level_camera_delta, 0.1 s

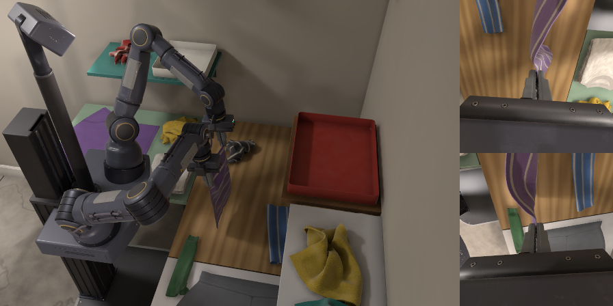R -94 1103 984, 14 99 -3, 97 -14 -22, 2. L -48 1104 1187, 14 99 -3, -97 14 22, 2. Base. Camera 2154, -1 70 72, 100 2 0

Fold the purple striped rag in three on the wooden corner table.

R500500501500500500502 L500500501500500500502 B500500500
